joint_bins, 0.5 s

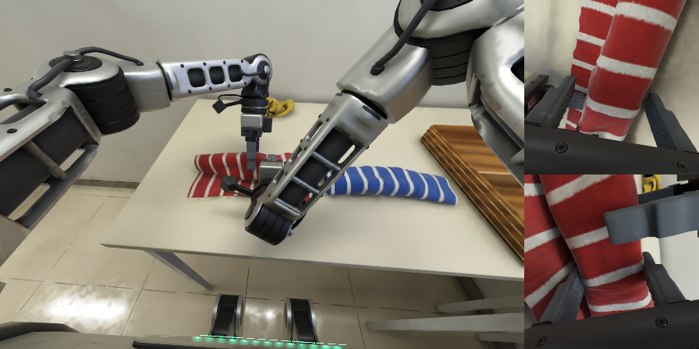R joints 112 -10 -135 121 -142 89 60, 434 -4 44, 90 -2 -43, 43 -1 90, 60. L joints 92 8 -99 58 -65 101 -42, 458 44 56, -44 2 -90, 90 -3 -44, 76. Torso joints 315. Base. Head 3 49. Camera 118 4 385, 66 3 -75, 5 -100 0

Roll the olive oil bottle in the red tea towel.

128 128 128 128 128 128 128 115 127 128 128 129 128 127 128 116 128 128 128 128 128 128
